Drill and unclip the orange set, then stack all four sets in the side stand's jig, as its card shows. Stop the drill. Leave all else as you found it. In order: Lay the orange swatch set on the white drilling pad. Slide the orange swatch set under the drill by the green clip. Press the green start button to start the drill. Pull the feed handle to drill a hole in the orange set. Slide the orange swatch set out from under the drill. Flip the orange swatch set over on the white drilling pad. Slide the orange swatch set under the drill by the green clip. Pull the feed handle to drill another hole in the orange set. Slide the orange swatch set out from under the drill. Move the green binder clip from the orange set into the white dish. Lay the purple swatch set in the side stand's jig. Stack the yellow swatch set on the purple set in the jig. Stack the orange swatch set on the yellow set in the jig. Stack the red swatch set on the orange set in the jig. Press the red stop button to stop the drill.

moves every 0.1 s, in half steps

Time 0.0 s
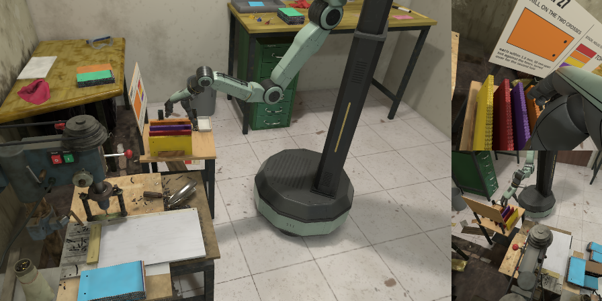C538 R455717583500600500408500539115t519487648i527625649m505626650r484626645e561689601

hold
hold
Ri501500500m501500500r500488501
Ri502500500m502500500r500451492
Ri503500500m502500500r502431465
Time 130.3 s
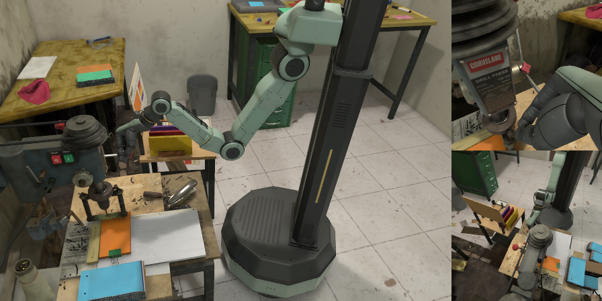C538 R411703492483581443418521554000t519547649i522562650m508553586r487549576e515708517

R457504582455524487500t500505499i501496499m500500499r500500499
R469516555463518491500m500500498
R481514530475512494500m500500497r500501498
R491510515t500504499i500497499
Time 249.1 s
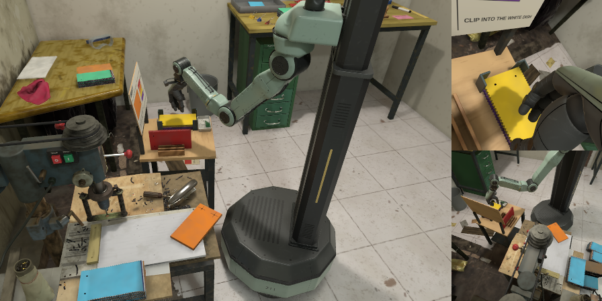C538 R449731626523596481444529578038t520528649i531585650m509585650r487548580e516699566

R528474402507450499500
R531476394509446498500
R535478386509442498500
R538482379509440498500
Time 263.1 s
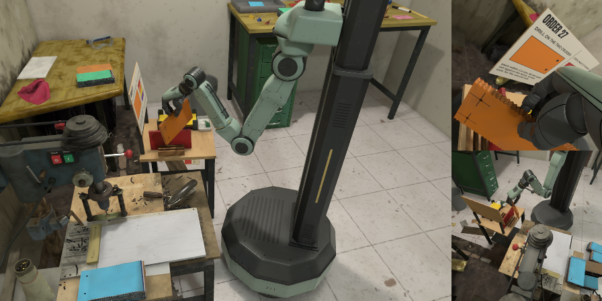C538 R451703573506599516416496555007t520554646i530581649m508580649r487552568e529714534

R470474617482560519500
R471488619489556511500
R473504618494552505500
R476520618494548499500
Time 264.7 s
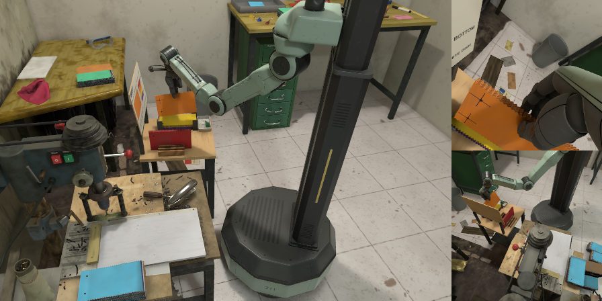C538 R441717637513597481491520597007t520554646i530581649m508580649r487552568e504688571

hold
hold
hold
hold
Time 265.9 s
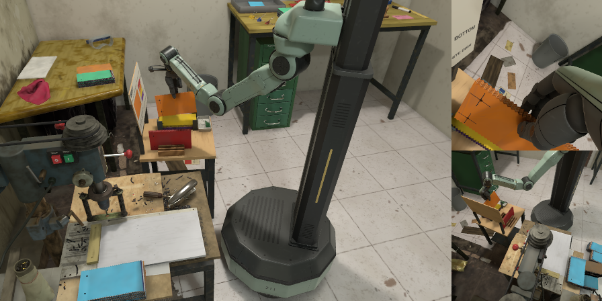C538 R441717637513597481491520597007t520554646i530581649m508580649r487552568e504688571

hold
hold
hold
hold
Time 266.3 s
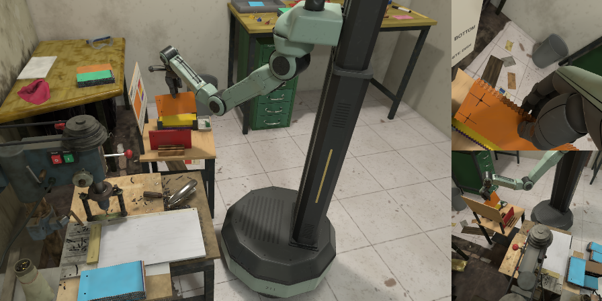C538 R441717637513597481491520597007t520554646i530581649m508580649r487552568e504688571

hold
hold
hold
hold
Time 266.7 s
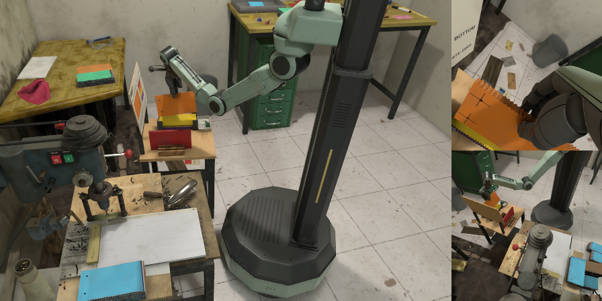C538 R441717637513597481491520597007t520554646i530581649m508580649r487552568e504688571

hold
hold
hold
hold
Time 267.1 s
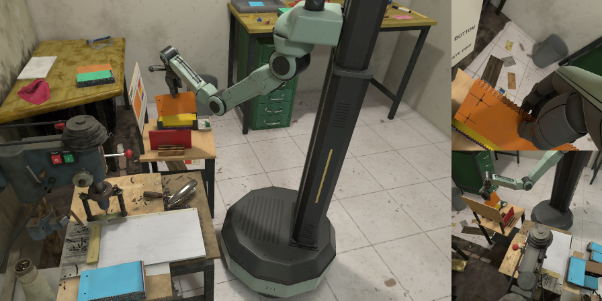C538 R441717637513597481491520597007t520554646i530581649m508580649r487552568e504688571

hold
hold
hold
hold
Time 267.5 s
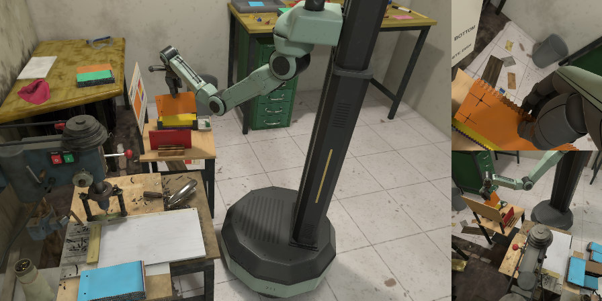C538 R441717637513597481491520597007t520554646i530581649m508580649r487552568e504688571

hold
hold
hold
hold
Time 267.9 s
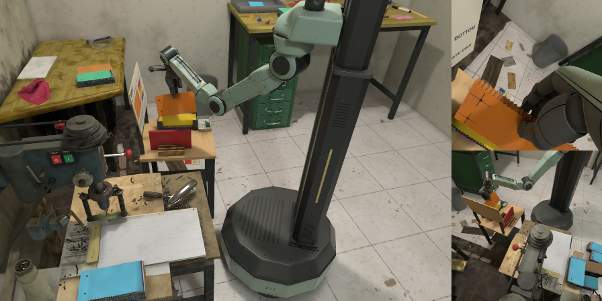C538 R441717637513597481491520597007t520554646i530581649m508580649r487552568e504688571

hold
hold
hold
hold
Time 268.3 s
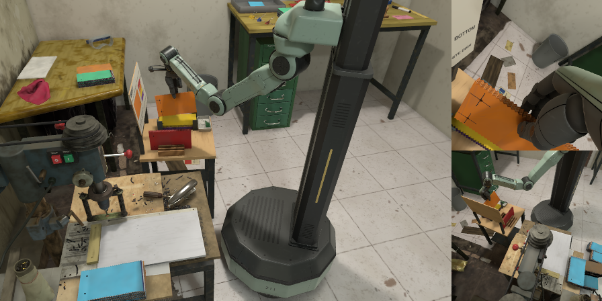C538 R441717637513597481491520597007t520554646i530581649m508580649r487552568e504688571

hold
hold
hold
hold
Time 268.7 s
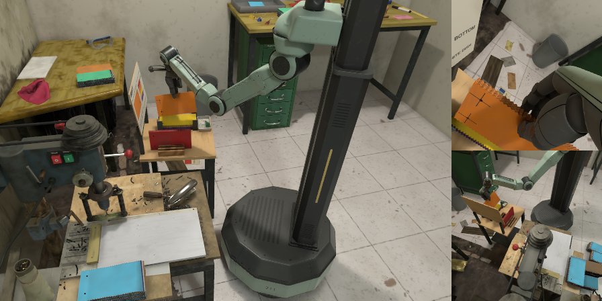C538 R441717637513597481491520597007t520554646i530581649m508580649r487552568e504688571

Rt501520490i499487496m500490496
hold
hold
hold
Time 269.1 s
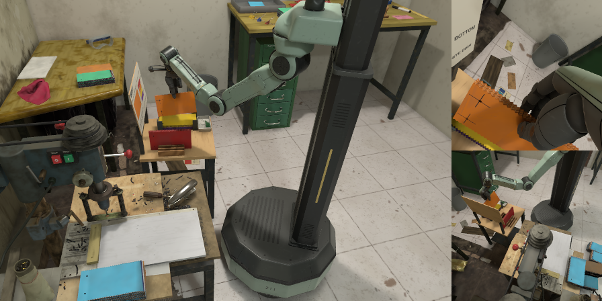C538 R441717637513597481491520597007t520554646i530580649m508580649r487552568e504688571

hold
hold
hold
R501508502496498501500
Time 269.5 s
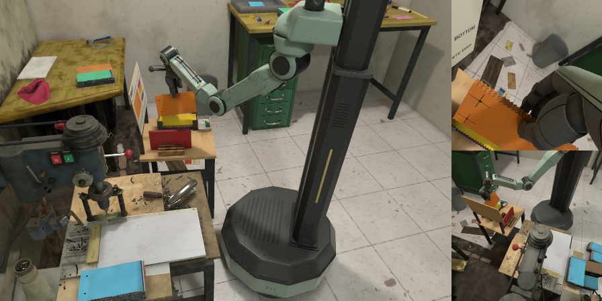C538 R441718637512597481491521597007t520554646i530580649m508580649r487552568e504688571

R501518502493498501500
R501522502496498501500
R498520501
R496518498
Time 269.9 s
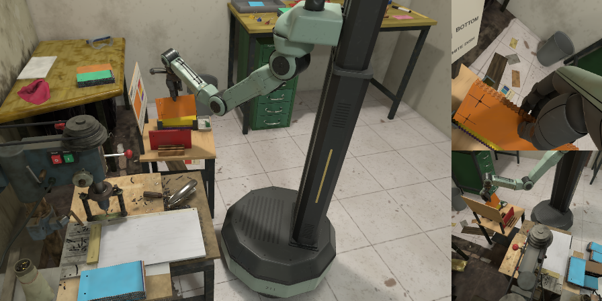C538 R441722637512597478489523597007t520554646i530580649m508580649r487552568e505689571

R493512498500500503500
R497510500499500506500
R503508500499500508500
R510510500500500513500
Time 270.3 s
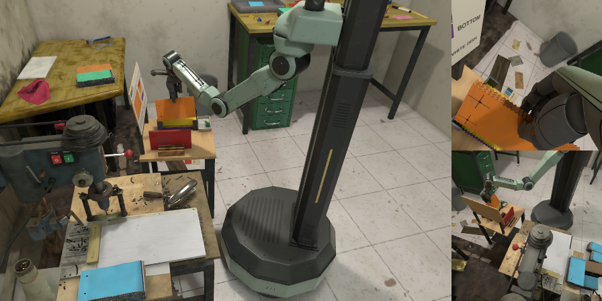C538 R441725637508597478488523597007t520554646i530580649m508580648r487552568e507690571

R516514500498500514500
R513518497
R508520494
R503522490
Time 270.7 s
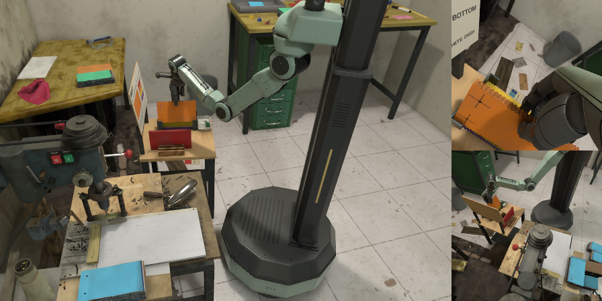C538 R443729636503597477487523596007t520554646i530580649m508580648r487552568e511695569

R503520490
R502514493
R502508493
R501502494
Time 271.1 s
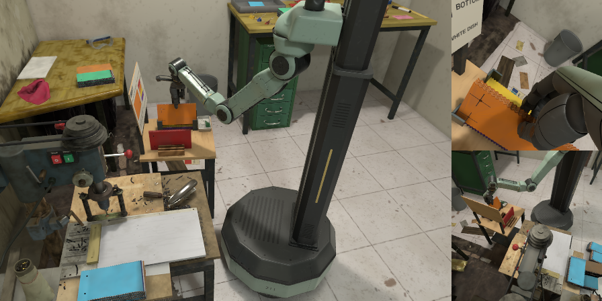C538 R443732635503597477487523596007t520554646i530580649m508580648r487552568e513697567

hold
hold
hold
hold
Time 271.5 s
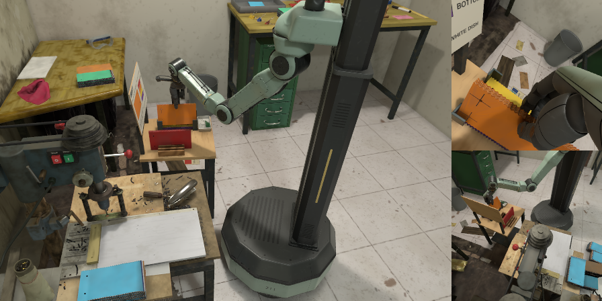C538 R443732634503597477487523596007t520553646i530580649m508580648r487552568e513697567

hold
hold
hold
hold
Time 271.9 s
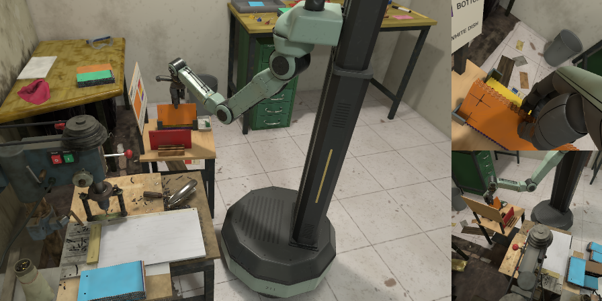C538 R443732634503597477487523596007t520553646i530580649m508580648r487552568e513697567

Rt502521490m499491497
hold
hold
hold
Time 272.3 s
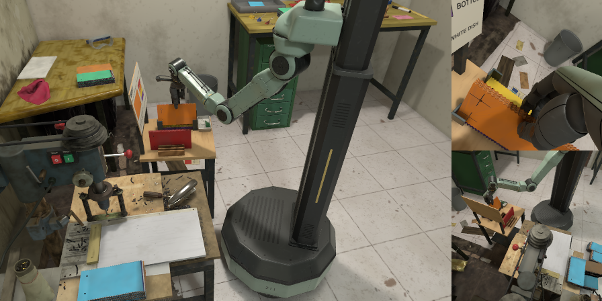C538 R443732634503597477487523596007t520553646i530580649m507580648r487552568e513697567

hold
Rt501512495i499493498m500495498
Rt500501500i500499500m500499500
Rt500499500i500501500m500501500
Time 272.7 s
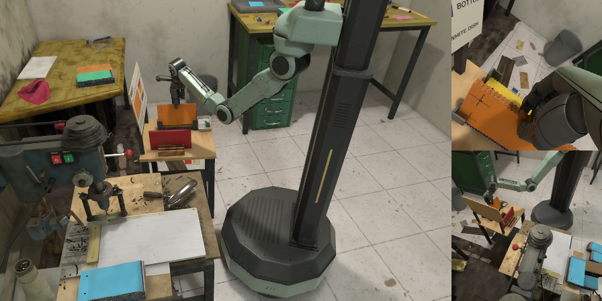C538 R443732634503597477487523596010t520552647i530581649m508581649r487552568e513697567

hold
Rt500500499i500501500m500501500
Ri500501500m500501500
Rt500496500i500504500m500505500
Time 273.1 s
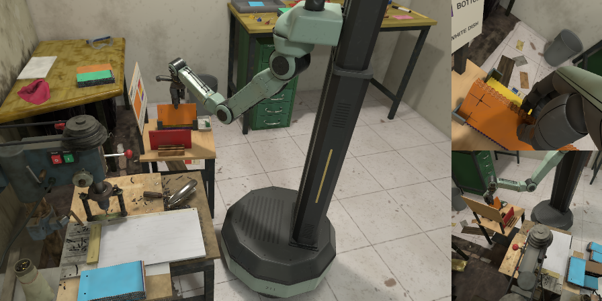C538 R443732634503597477487523596013t520551647i530583649m508583649r487552568e513697567

Rt500484501i500511500m500509500r500498505
Rt499477502i500513501m500512501r500499506
Rt499476501i500513501m500512501r500499506
R500500500t500481501i500511501m500511501r500499506
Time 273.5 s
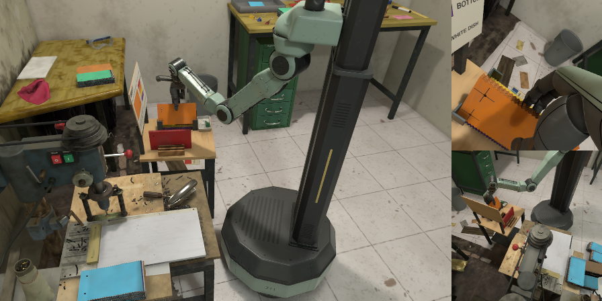C538 R443732634503597477487523596053t519526648i530598650m508597650r487550575e513697567

Rt500485500i500511500m500511500r500498505
Rt500490500m501508500r500499504
Ri500503500
R499502508498500501500i500499500m500502500
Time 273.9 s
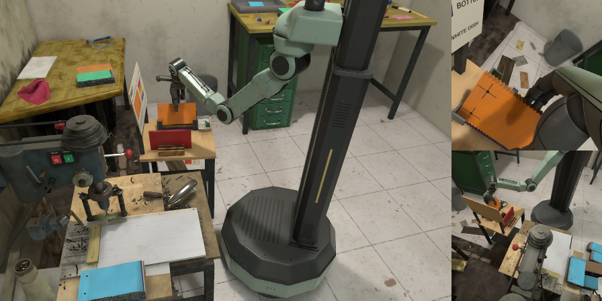C538 R443732635503597477487524596074t519513648i531607650m508607650r487549579e513697567

R497508525496502501500
R496514536493502498500m499500500
R494516535493502498500m500499500
R495516529494502499500m500498500
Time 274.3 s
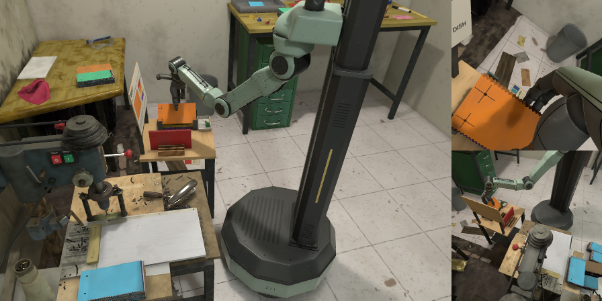C538 R442735642503596471489529595074t519513648i531606650m508607650r487549579e511692573

R496518521m500497500
R497522515m500497500
R499530511
R499534508
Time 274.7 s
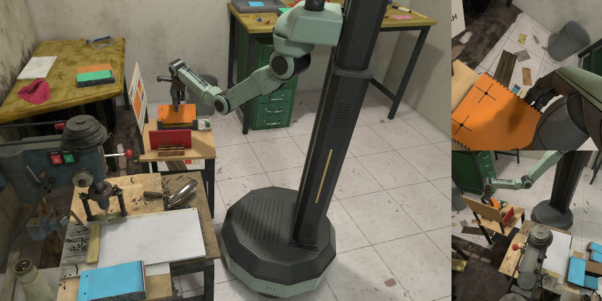C538 R442741645503596471489529595073t519513648i531606650m508604650r487549579e510690575

R499534508
R499532506m500499500
R498530504m500498500
R500528503m500497500
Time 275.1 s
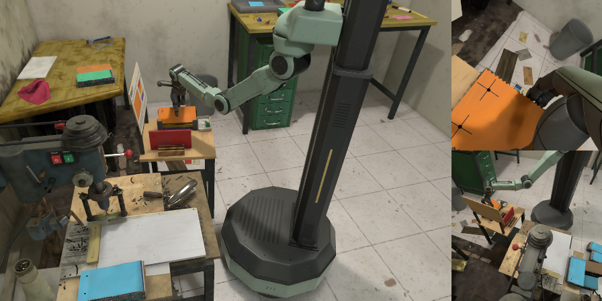C538 R442748646503596471489529595072t519513648i531606650m508602650r487549579e510690576

R500524503i500498500
R499520506m500498500
R499514511
R498508514i500498500
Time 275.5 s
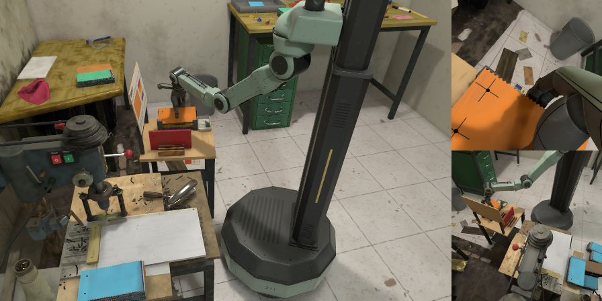C538 R441752648503596471489529595069t519513648i531604650m508598649r487549579e510689577

R498506514
R499502511i500498500m501502501
R499494511i500498500
R499490511i500497500
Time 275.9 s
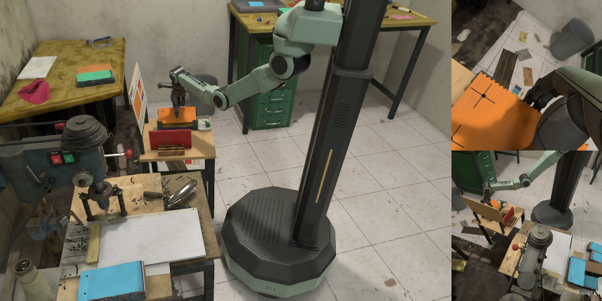C538 R441751651503596471489529595070t519512648i530602650m509600650r487549579e509686579

Rt501503500i500497500
Rt500501500
hold
hold
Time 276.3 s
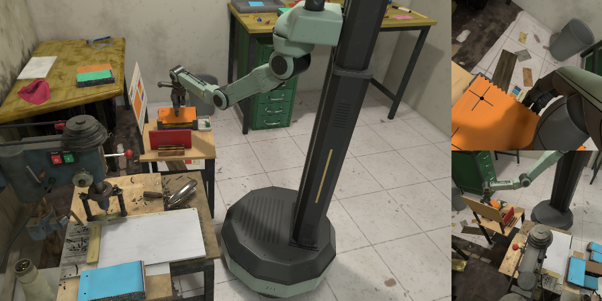C538 R441751651503596471489529595067t519513648i530599650m509600650r487549579e508686579

hold
hold
hold
hold
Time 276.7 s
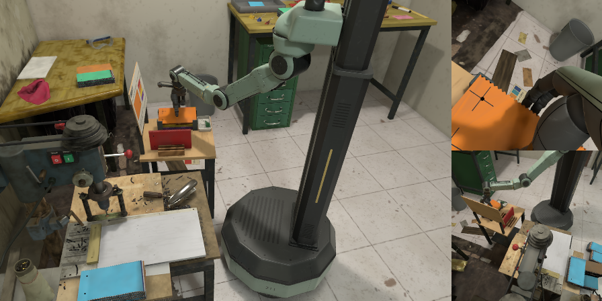C538 R441751651503596471489529595067t519513648i530599650m509600650r487549579e508686579

hold
hold
hold
hold
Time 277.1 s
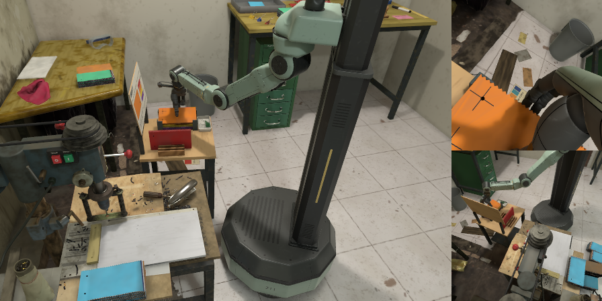C538 R441751651503596471489529595067t519513648i530599650m509600650r487549579e508686579

hold
hold
hold
hold
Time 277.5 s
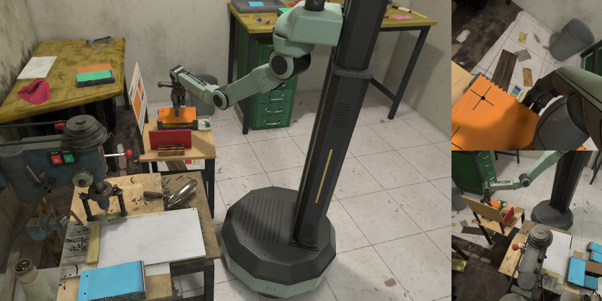C538 R441751651503596471489529595067t519513648i530599650m509600650r487549579e508686579

hold
hold
hold
hold
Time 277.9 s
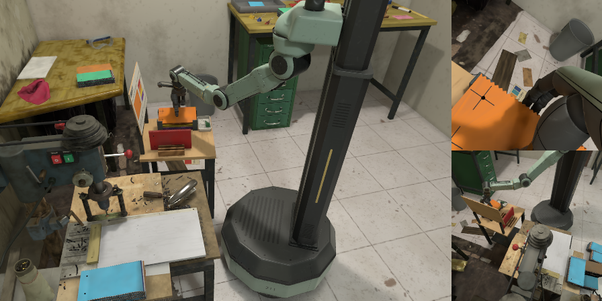C538 R441751651503596471489529595067t519513648i530599650m509600650r487549579e508686579

hold
hold
hold
hold
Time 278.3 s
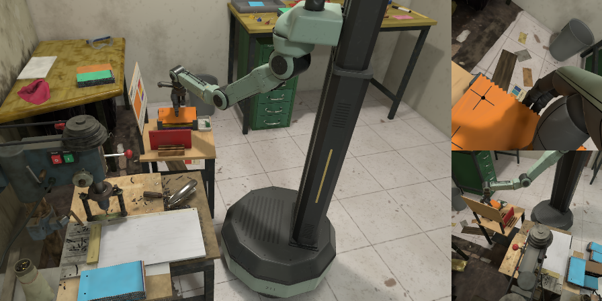C538 R441751651503596471489529595067t519513648i530599650m509600650r487549579e508686579

hold
hold
hold
hold
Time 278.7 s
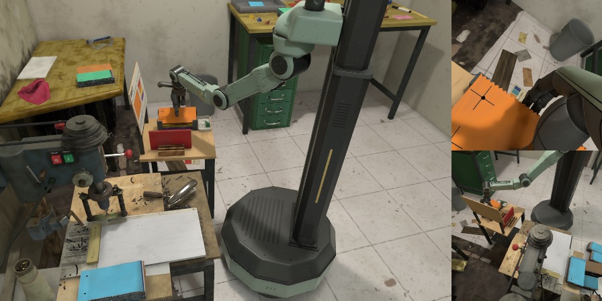C538 R441751651503596471489529595067t519513648i530599650m509600650r487549579e508686579

hold
hold
hold
hold
